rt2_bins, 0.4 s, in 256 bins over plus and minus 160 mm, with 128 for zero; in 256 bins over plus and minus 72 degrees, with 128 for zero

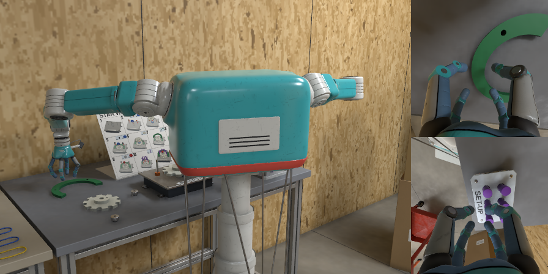R 332 -272 1001, 0 -1 -100, 88 -47 0, 29, tips 0 -22 123, 22 0 123, 0 21 123, -22 0 123. L 444 583 893, -1 0 -100, -14 -99 0, 59, tips 0 37 123, 37 0 123, 0 -36 123, -36 0 123. Base. Camera -1334 423 1494, 94 -22 -25, -23 -97 0

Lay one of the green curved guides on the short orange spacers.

0 128 128 128 128 128 128 195 128 128 128 128 128 128 128 128 128 128 128 128 130 126 105 128 128 128 138 128 127 128 126 128 128 128 130 128 130 128 128 128 128 128
